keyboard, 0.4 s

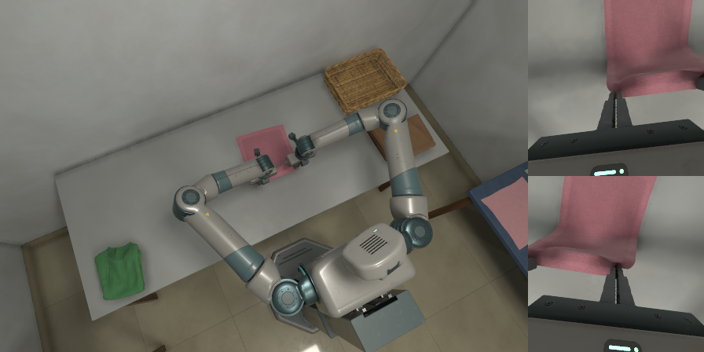R 194 1374 541, -3 100 6, 90 0 43, 4. L 20 1374 454, -3 100 6, 91 1 42, 4. Base. Camera 1519, 3 94 33, 100 -3 0

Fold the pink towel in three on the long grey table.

R> d23 f53 s48 k3 l2 x4 L> d23 f52 s49 k4 l2 x4
